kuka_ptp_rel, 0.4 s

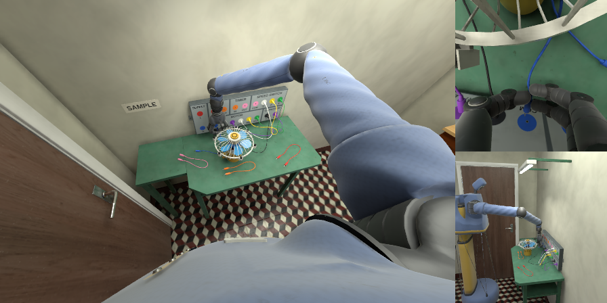R joints 89 21 -117 77 -60 0 46, 898 -118 75, 10 0 -99, -19 98 -2, 0, tips 0 -12 159, 15 6 160, -15 11 162. Torso joints 866. Base. Head -12 53. Camera 132 -21 854, 59 -13 -80, -22 -98 0

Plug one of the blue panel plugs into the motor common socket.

PTP_REL {A1 -0.05, A2 -0.17, A3 0.07, A4 -0.08, A5 -0.06, A6 -0.03, A7 0.09}
